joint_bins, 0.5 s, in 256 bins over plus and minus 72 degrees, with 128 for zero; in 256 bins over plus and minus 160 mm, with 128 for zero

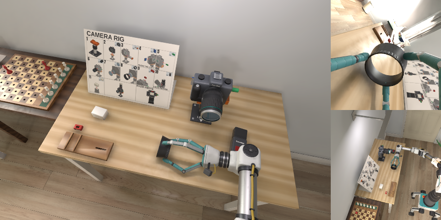R joints 62 49 -50 51 145 -91 -37, 651 -262 56, 4 98 -17, 86 5 50, 77, tips 0 -44 199, 39 24 199, -39 23 199. Torso joints 244. Base. Camera 392 -295 767, 52 9 -85, 21 -98 2

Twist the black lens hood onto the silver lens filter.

128 126 129 124 127 126 126 91 128 128 128 128 128 128 128 128 128 128 128 128 128
